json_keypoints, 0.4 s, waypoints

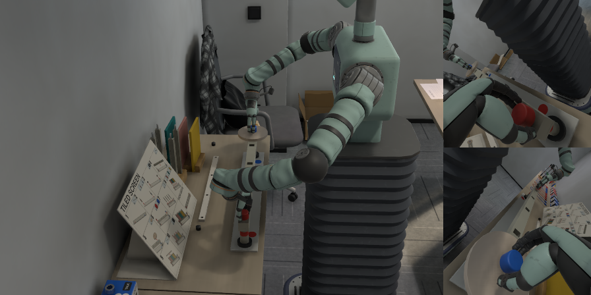R 363 -283 146, 0 -1 -100, 10 99 -1, 43, tips 13 11 105, 18 67 105, 3 67 105. L 363 289 133, -1 0 -100, 33 94 0, 43, tips 12 -11 104, 17 -67 105, 3 -67 106. Base. Camera 252 1640 1146, 11 -86 -49, -99 -10 -4
{"right": {"points": [362.5, -282.1, 266.4, 359.4, -314.8, 146.7, 366.0, -251.7, 146.1], "thumb": [12.6, 10.9, 104.7], "index": [18.0, 66.7, 105.2], "middle": [3.4, 67.3, 105.3]}, "left": {"points": [364.5, 288.4, 253.4, 373.9, 318.6, 133.4, 352.7, 259.0, 133.4], "thumb": [12.2, -11.3, 104.3], "index": [17.4, -67.1, 105.4], "middle": [3.1, -67.3, 105.5]}, "base": [0.0, 0.0, 0.000]}

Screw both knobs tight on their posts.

{"right": {"points": [362.6, -282.5, 267.2, 383.2, -306.6, 147.2, 342.5, -257.8, 147.2], "thumb": [12.5, 11.1, 104.7], "index": [18.1, 67.5, 105.2]}, "left": {"points": [364.5, 289.0, 253.0, 350.7, 317.7, 133.0, 377.5, 259.8, 133.0], "thumb": [12.0, -10.9, 104.3], "index": [17.4, -67.3, 105.4], "middle": [3.2, -68.1, 105.4]}, "base": [0.0, -0.1, 0.000]}
